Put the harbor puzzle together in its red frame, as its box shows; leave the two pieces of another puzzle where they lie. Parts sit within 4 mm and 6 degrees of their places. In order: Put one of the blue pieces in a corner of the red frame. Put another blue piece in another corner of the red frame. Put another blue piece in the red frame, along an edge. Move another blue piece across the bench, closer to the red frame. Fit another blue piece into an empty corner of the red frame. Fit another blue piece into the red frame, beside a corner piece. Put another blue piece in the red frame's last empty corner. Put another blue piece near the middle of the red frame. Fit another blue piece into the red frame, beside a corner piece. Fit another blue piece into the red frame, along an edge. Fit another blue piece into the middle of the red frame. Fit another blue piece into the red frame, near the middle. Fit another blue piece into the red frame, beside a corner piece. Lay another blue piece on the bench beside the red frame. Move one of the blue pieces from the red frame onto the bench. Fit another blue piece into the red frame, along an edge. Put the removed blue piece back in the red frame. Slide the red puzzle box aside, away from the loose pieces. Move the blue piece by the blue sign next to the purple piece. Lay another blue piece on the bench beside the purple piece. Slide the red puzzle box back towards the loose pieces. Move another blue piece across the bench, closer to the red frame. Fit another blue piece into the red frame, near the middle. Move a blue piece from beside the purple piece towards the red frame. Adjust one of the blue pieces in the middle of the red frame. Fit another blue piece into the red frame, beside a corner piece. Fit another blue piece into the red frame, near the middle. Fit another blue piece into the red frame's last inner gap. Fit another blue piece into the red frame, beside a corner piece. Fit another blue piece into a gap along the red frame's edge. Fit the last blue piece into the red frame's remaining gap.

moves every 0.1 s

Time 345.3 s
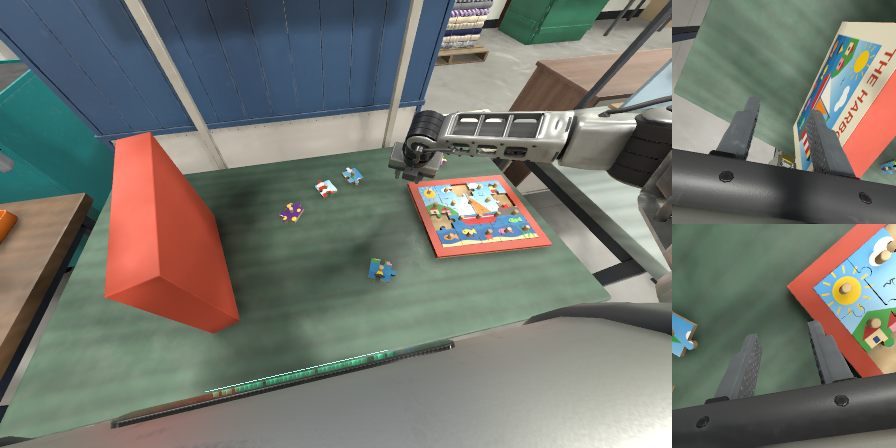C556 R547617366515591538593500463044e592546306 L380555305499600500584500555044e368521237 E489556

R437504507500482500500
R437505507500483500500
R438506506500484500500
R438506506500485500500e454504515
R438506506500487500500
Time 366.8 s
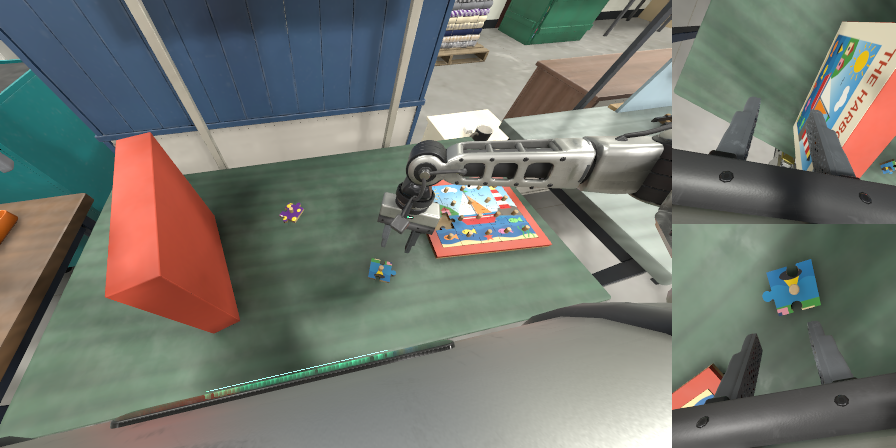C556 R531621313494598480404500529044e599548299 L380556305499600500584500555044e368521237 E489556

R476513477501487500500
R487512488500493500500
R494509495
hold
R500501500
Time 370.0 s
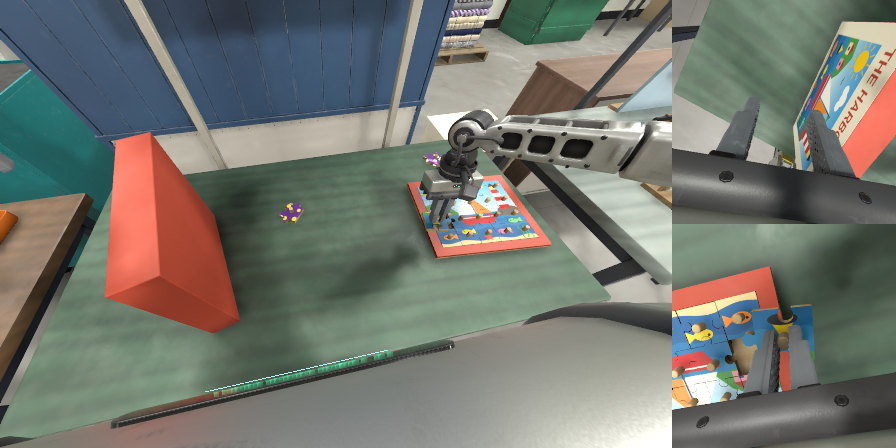C556 R561619333502598479401500487010e606543293 L380556305500600500584500555044e368521237 E489556

R538512529501492500500
R527519521501495500500
R517524513500497499500
R508522506
R502516502501499500500
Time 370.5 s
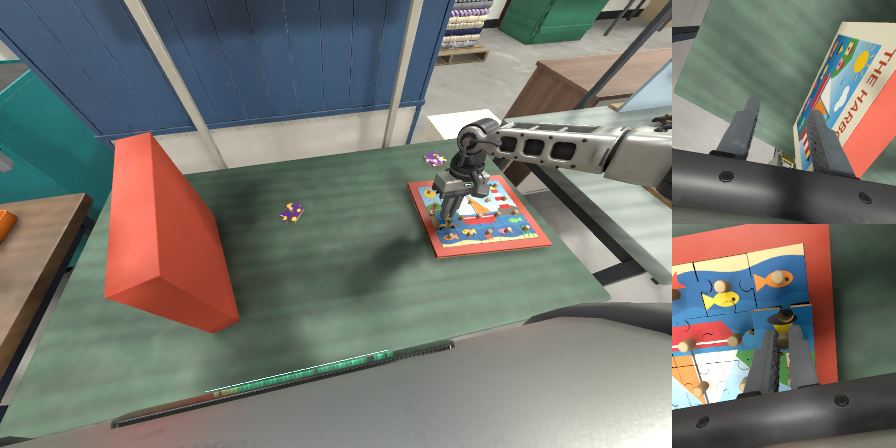C556 R572628340504598479402500481010e604545295 L380555305500600500583500555044e368521237 E489556

R500509500
hold
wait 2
R499501500500499500500
R499501500500498500500
R499502500500498500500
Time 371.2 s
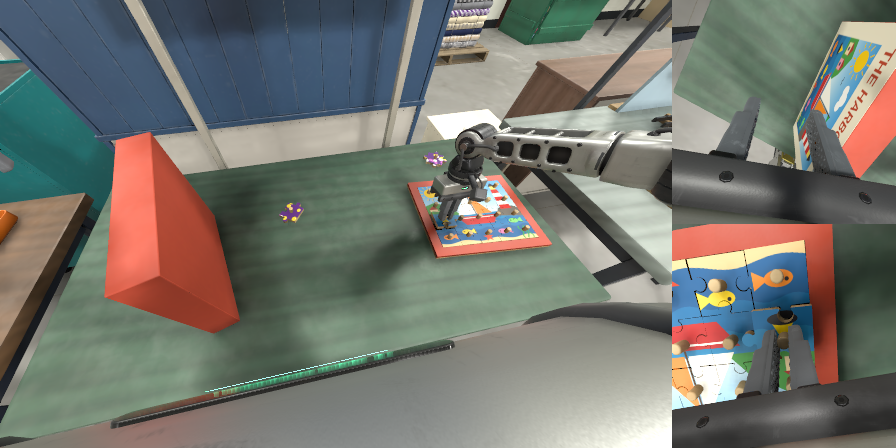C556 R572630341504598480402500479010e603546296 L380555305500600500584500555044e368521237 E489556

R499502500
R500502500
R500502500
hold
hold
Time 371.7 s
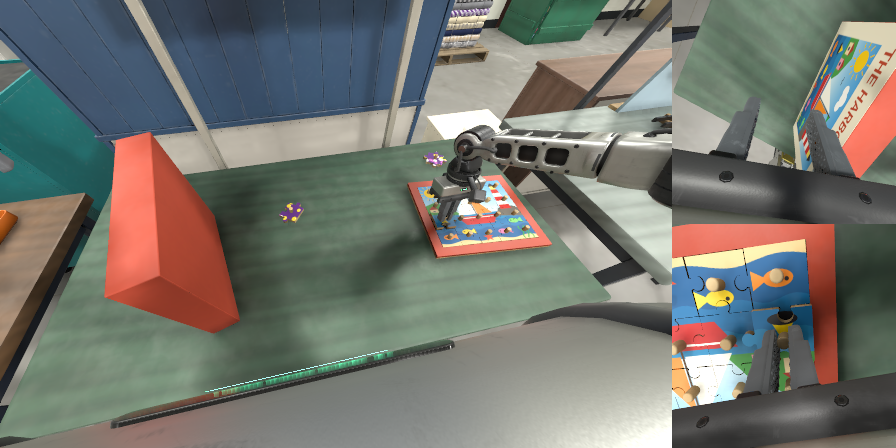C556 R572632341504598480402500478010e603547296 L380555305500600500584500555044e368521237 E489556

hold
R500501500
R500503501
R500504501
R500503500
hold
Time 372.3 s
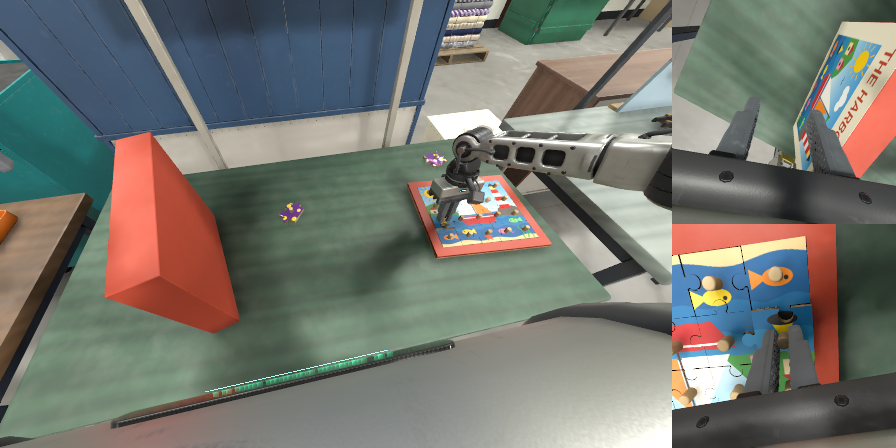C556 R572633341504598480402500478010e602547296 L380555305500600500584500555044e368521237 E489556

R500501500
hold
hold
hold
R500502500
R501504500500499500500
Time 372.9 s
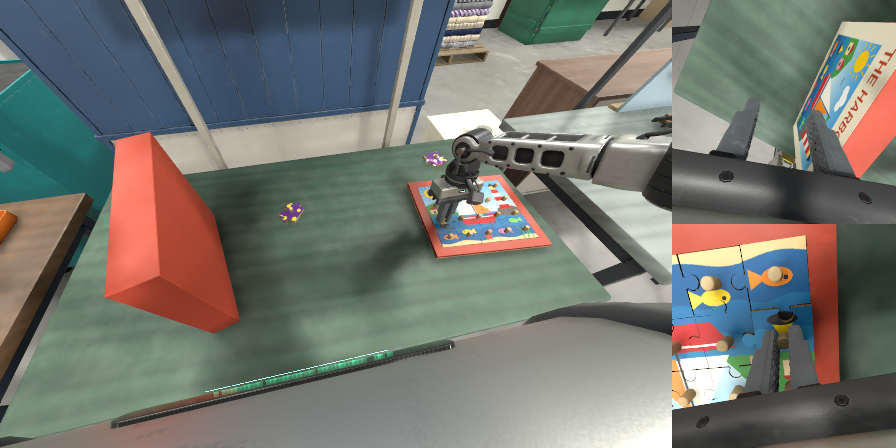C556 R571634341504598480402500478010e602547296 L380555305500600500584500555044e368521237 E489556

R501504499
R500504499
hold
hold
hold
R500502500499500500517
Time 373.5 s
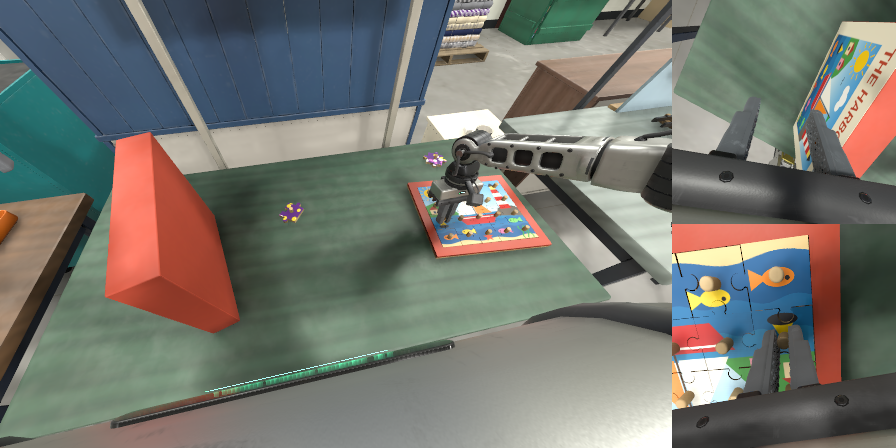C556 R572634341504598481403500477010e602548296 L380555305500600500584500555044e368521237 E489556

hold
hold
hold
R500499500
R500493500
R500481500501500500517
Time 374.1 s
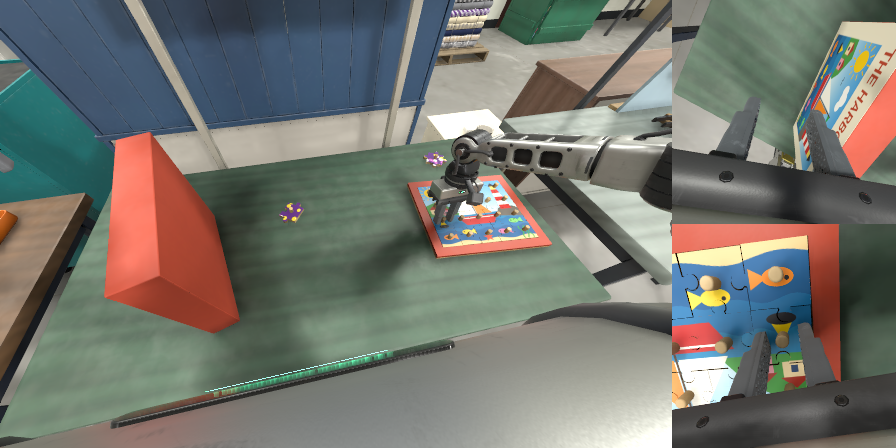C556 R572634341504598480403500477027e602548296 L380555305500600500583500555044e368521237 E489556

R501467500
R501454501502500500500
R502444502503500501500
R503438502504500501500
R505436501505500501500
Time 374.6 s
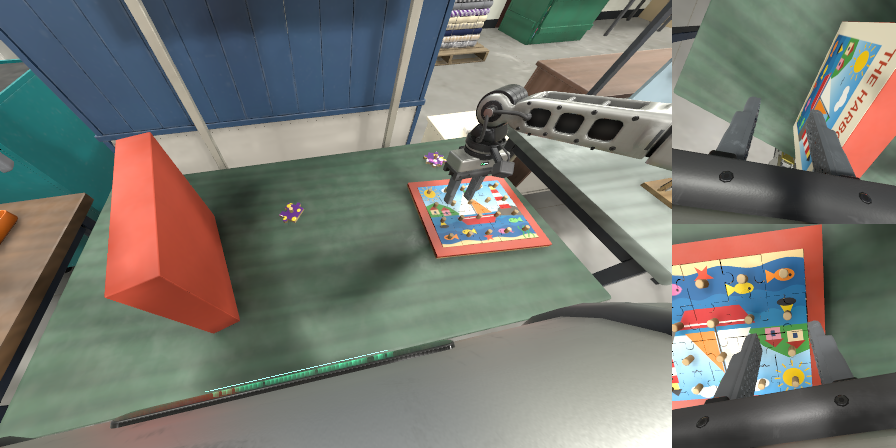C556 R573608341503599485403500477044e609538291 L380555305500600500583500555044e368521237 E489556

R505437502506500501500
R504437502506500502500
R504437502505500502500e506482492 Le500501500
R505437502505500501500
R504441502504500501500
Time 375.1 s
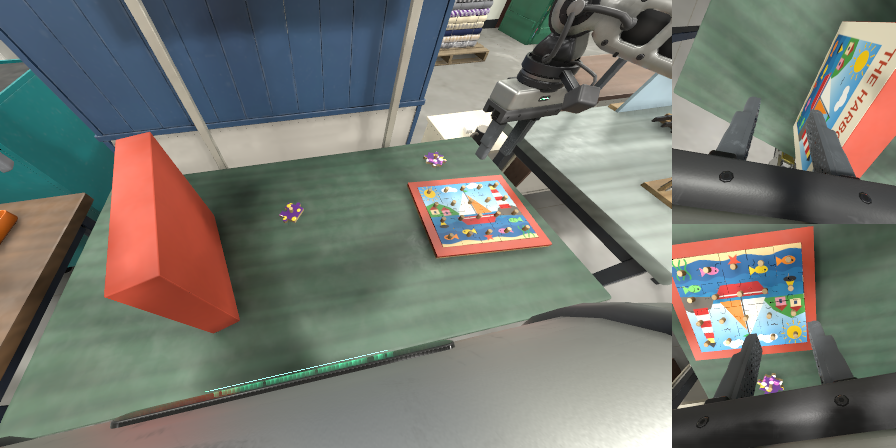C556 R575574342501600496403500477044e614529285 L380555305500600500584500555044e368521237 E489556

R503450501503500501500
R502462501
R502475502
R501487501500500500500
hold
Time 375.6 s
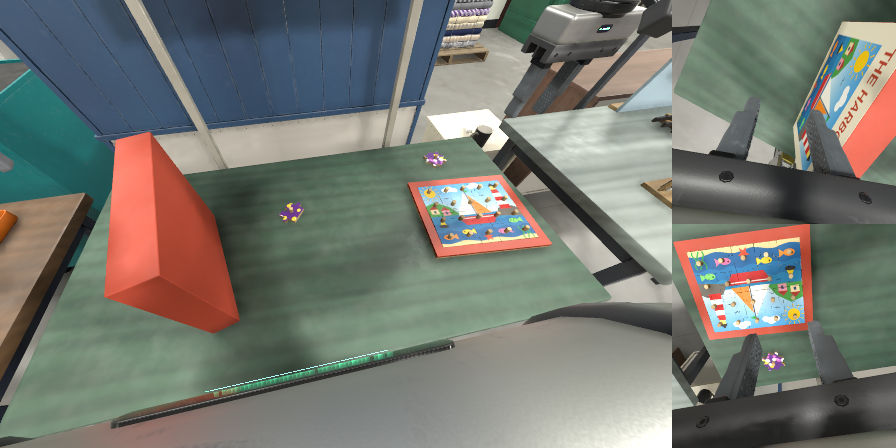C556 R576556343500600499403500477044e613525286 L380555305500600500584500555044e368521237 E489556

hold
hold
hold
hold
hold
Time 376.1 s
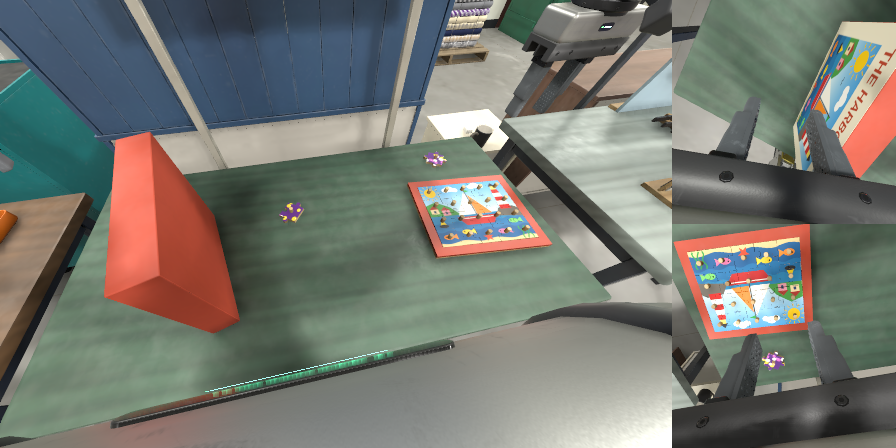C556 R576556343500600499403500477044e613525286 L380555305500600500584500555044e368521237 E489556

hold
hold
hold
hold
hold
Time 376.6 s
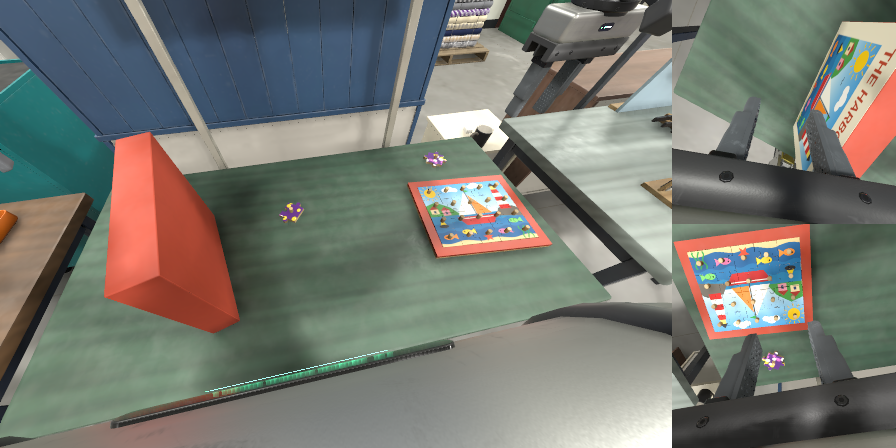C556 R576556343500600499403500477044e613525286 L380555305500600500584500555044e368521237 E489556

done
